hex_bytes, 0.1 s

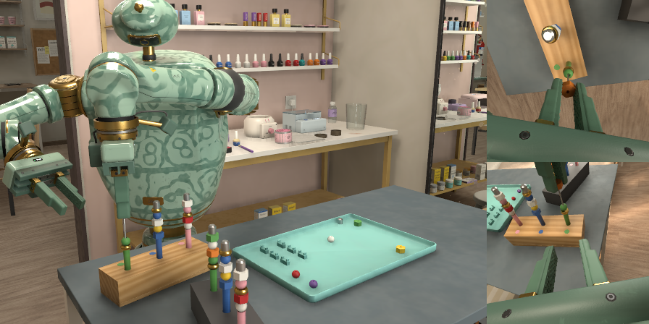R -320 267 810, 73 50 -46, -53 -1 -85, 30. L -203 252 739, 0 100 1, 22 1 -97, 16. Base. Camera 410, 0 23 97, 100 1 0

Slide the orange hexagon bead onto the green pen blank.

800800800800800800BAC801801837800800800FFD800800800
